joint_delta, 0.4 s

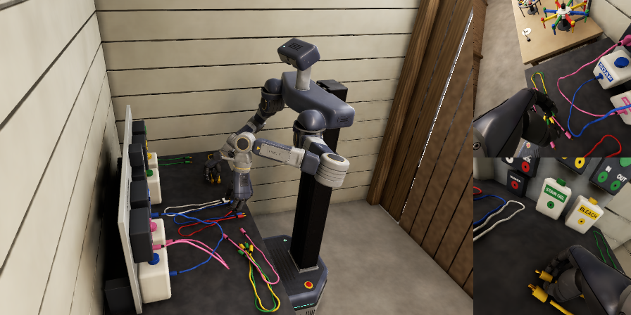R joints 81 42 -121 117 5 -62 66, 413 -147 16, 7 18 -98, 99 -12 5, 15, tips 15 31 125, 23 61 126, 6 62 125, -10 40 66, -21 39 59. L joints 75 98 -79 105 83 -98 133, 443 364 257, 29 -36 -89, 12 -90 41, 24, tips 15 -27 124, 24 -66 125, 6 -66 125, -10 -40 66, -21 -39 59. Torso joints 603. Base. Camera 672 1299 1014, -22 -83 -51, -97 25 2

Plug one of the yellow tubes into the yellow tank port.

R500500499498498502500494t500501499i500498499m500492500r500500500l500500500 L499500500499500500500500t500499500i500501500m500500500r500500500l500500499 B500500500
